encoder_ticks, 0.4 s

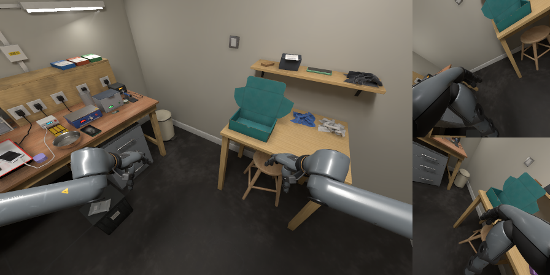R joints 1 88 -26 136 39 -48 53, 479 -273 954, 1 0 -100, 98 20 1, 96, tips 17 -13 122, 29 106 123, 6 107 125, -18 107 121. L joints 25 96 -52 136 36 -42 64, 487 261 954, 1 0 -100, -98 21 -1, 96, tips 16 13 122, 29 -106 123, 6 -107 125, -18 -107 121. Torso joints 700. Base. Head 0 42. Camera 134 0 1461, 74 0 -67, 0 -100 0
2055,3044,1753,3594,2489,1507,2655,96,17,-13,122,29,106,123,6,107,125,-18,107,121,2327,3135,1453,3594,2458,1575,2772,96,16,13,122,29,-106,123,6,-107,125,-18,-107,121,700,0,0,2048,2048,2526

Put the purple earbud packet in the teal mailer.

2058,3043,1752,3596,2489,1504,2655,96,17,-12,122,29,106,123,6,107,125,-18,106,121,2326,3136,1453,3594,2457,1576,2773,96,16,13,122,29,-106,123,6,-106,125,-18,-106,121,700,0,0,1924,2047,2526
